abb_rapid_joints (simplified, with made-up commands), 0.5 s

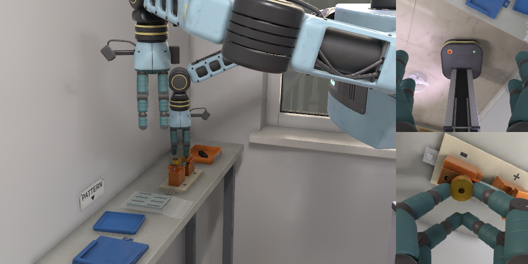R joints 49 80 -73 77 88 -66 -93, 412 -545 85, 0 0 -100, 0 100 0, 18, tips 19 -17 130, 19 17 131, -19 6 126, -19 -5 126. L joints 103 13 -88 78 -78 97 -23, 485 1 359, 0 0 -100, 0 -100 0, 112, tips 19 66 131, 19 -66 131, -19 -66 131, -19 66 131. Torso joints 787. Base. Camera 478 938 618, -8 -95 -30, -100 8 1
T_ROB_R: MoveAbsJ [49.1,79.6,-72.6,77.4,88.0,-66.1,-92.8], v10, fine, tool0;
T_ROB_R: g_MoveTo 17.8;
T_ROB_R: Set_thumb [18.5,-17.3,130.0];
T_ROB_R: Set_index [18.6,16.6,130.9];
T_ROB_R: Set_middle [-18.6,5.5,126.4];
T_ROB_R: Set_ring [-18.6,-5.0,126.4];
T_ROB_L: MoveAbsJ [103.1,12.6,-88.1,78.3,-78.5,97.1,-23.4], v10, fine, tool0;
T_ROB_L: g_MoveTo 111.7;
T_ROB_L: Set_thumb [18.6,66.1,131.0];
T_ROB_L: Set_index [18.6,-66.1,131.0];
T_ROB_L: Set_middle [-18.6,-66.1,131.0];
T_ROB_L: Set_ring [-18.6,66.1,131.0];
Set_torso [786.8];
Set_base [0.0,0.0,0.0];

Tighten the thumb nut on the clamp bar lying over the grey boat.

T_ROB_R: MoveAbsJ [45.6,82.0,-70.2,77.2,89.4,-65.2,-17.7], v50, fine, tool0;
T_ROB_R: g_MoveTo 3.2;
T_ROB_R: Set_thumb [18.9,1.4,122.1];
T_ROB_R: Set_index [18.6,-13.9,114.1];
T_ROB_R: Set_middle [-18.6,-11.2,116.5];
T_ROB_R: Set_ring [-18.6,11.7,116.5];
T_ROB_L: MoveAbsJ [103.1,12.8,-88.1,78.5,-78.4,97.1,-23.4], v10, fine, tool0;
Set_base [-0.1,0.1,0.0];
